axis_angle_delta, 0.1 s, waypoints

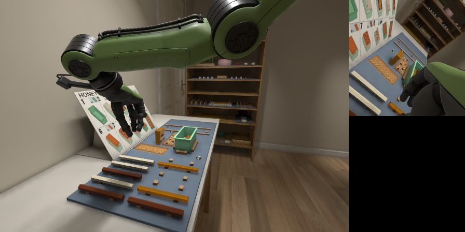R 357 -594 176, -18 6 -98, -65 -76 7, 20, tips 15 30 125, 24 65 126, 6 64 125, -10 40 66. Base. Camera 422 -135 330, -38 -89 -25, -92 39 -1

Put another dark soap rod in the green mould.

position: 0.0 0.0 -1.6; rotation: 0.17 -0.54 0.82 0.3; thumb: 0.0 0.0 0.0; index: 0.0 0.0 0.0; middle: 0.0 0.0 0.0; ring: 0.0 0.0 0.0
base: 0.0 0.0 0.0
